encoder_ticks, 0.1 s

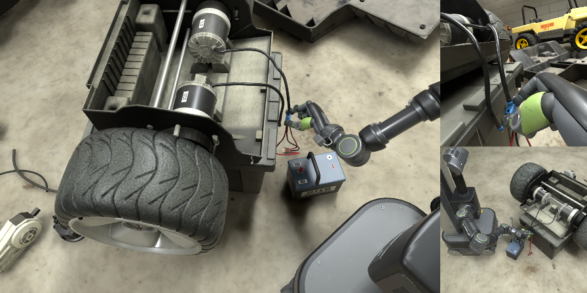R joints 103 62 41 129 -10 69 -3, 515 -133 277, 70 44 -56, 62 -76 18, 8, tips 16 33 113, 19 64 112, 7 51 61, -12 48 55, -26 45 51. Torso joints 137. Camera 172 295 1119, 42 -23 -88, -63 -77 -10
3224,2752,2514,3516,1933,2831,2019,8,16,33,113,19,64,112,7,51,61,-12,48,55,-26,45,51,137

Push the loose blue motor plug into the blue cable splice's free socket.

3224,2745,2518,3506,1939,2826,2020,0,19,56,104,21,49,108,7,51,61,-12,47,55,-26,45,51,137
